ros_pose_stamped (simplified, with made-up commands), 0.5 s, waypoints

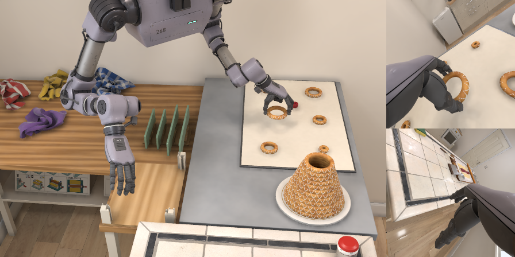R 360 -379 252, 0 -29 -96, 100 0 0, 96, tips 15 -12 123, 26 105 124, 5 106 125, -16 106 122, -40 102 103. L 170 398 99, 0 0 -100, -51 -86 0, 80, tips 15 -2 125, 25 -96 125, 5 -97 125, -12 -42 56, -28 -40 52. Base. Camera 1445 -759 1253, -70 41 -59, 53 85 -3
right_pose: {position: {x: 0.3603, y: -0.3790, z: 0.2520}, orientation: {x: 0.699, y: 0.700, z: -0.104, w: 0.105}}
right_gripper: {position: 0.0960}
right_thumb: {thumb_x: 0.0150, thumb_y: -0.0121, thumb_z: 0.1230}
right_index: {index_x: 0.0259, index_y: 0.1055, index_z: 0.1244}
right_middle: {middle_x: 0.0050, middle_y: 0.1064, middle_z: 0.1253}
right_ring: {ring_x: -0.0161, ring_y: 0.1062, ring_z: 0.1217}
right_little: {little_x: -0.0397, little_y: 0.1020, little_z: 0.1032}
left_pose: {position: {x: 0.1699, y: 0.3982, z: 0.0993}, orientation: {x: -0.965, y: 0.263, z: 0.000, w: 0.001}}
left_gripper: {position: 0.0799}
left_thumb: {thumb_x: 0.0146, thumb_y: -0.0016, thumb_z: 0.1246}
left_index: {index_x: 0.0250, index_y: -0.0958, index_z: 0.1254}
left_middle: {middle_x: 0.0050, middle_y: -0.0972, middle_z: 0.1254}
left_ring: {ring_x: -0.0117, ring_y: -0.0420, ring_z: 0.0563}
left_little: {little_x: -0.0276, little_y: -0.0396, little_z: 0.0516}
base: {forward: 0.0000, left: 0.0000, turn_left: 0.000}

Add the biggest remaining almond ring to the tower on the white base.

right_pose: {position: {x: 0.3605, y: -0.3791, z: 0.2521}, orientation: {x: 0.699, y: 0.700, z: -0.104, w: 0.105}}
right_thumb: {thumb_x: 0.0150, thumb_y: -0.0120, thumb_z: 0.1231}
right_index: {index_x: 0.0259, index_y: 0.1054, index_z: 0.1244}
right_middle: {middle_x: 0.0050, middle_y: 0.1063, middle_z: 0.1253}
right_ring: {ring_x: -0.0161, ring_y: 0.1062, ring_z: 0.1218}
left_pose: {position: {x: 0.3349, y: 0.3345, z: 0.1696}, orientation: {x: -0.858, y: 0.513, z: 0.001, w: 0.001}}
left_gripper: {position: 0.0651}
left_thumb: {thumb_x: 0.0154, thumb_y: -0.0137, thumb_z: 0.1253}
left_index: {index_x: 0.0241, index_y: -0.0892, index_z: 0.1262}
left_middle: {middle_x: 0.0050, middle_y: -0.0923, middle_z: 0.1255}
left_ring: {ring_x: -0.0116, ring_y: -0.0420, ring_z: 0.0562}
left_little: {little_x: -0.0274, little_y: -0.0396, little_z: 0.0515}
base: {forward: -0.0002, left: -0.0002, turn_left: 0.000}
